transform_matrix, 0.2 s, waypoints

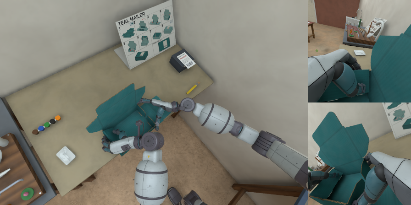R 638 -99 44, -7 90 -44, 100 9 1, 119, tips 21 -37 137, 29 153 137, 5 148 142. L 661 108 57, 71 3 -70, 8 -100 4, 37, tips 21 -29 153, 30 -85 155, 6 -86 155. Base. Camera 456 173 950, 22 -37 -90, -62 -76 16
right matrix: -0.049 0.996 -0.074 0.638 0.432 0.088 0.897 -0.099 0.900 0.012 -0.435 0.044; gripper: 0.119; thumb: 0.021 -0.037 0.137; index: 0.029 0.153 0.137; middle: 0.005 0.148 0.142
left matrix: 0.700 0.077 0.710 0.661 0.084 -0.996 0.025 0.108 0.709 0.042 -0.704 0.057; gripper: 0.037; thumb: 0.021 -0.029 0.153; index: 0.030 -0.085 0.155; middle: 0.006 -0.086 0.155
base: 0.000 0.000 0.000

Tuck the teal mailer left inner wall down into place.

right matrix: -0.105 0.993 -0.061 0.638 0.381 0.097 0.919 -0.095 0.919 0.073 -0.389 0.051; thumb: 0.021 -0.034 0.138; index: 0.029 0.151 0.138; middle: 0.005 0.146 0.143
left matrix: 0.700 0.077 0.710 0.661 0.082 -0.996 0.028 0.107 0.710 0.039 -0.703 0.056; gripper: 0.034; index: 0.030 -0.084 0.155; middle: 0.006 -0.084 0.154
